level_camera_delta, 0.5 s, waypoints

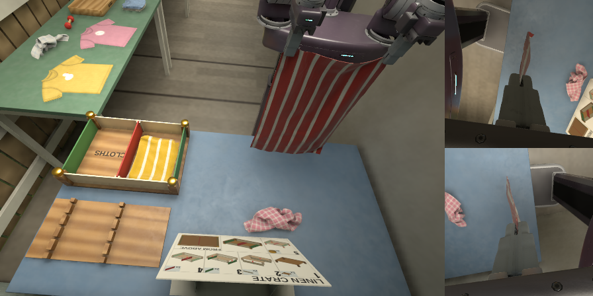R 209 314 546, 0 100 7, 5 -7 100, 2. L 496 315 535, 0 100 7, -5 7 -100, 2. Base. Camera 1644, 5 83 55, 100 -6 0

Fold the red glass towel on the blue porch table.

R495499537512500499498 L505499537511500500503 B500500500
